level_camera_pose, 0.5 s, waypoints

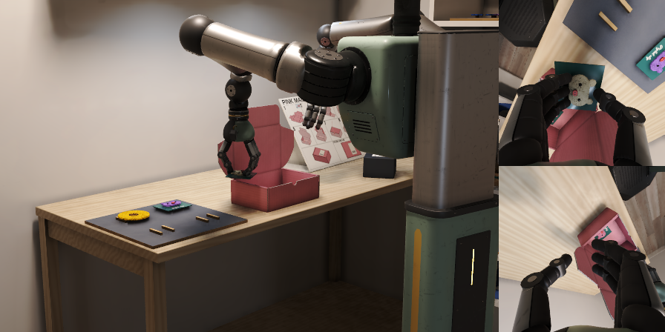R 201 343 2288, -24 94 -24, 11 -22 -97, 30, tips 0 -25 145, 23 23 147, 0 23 146, -23 23 147. L -33 433 1992, 0 100 0, -97 0 24, 36, tips 0 27 145, 23 -24 146, 0 -27 146, -23 -25 146. Base. Camera 563, 0 21 98, 100 1 0
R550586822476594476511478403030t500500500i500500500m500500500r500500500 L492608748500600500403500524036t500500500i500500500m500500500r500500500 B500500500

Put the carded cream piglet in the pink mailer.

L510617768500600500427500569022t500480493i500508498m500512497r500509498
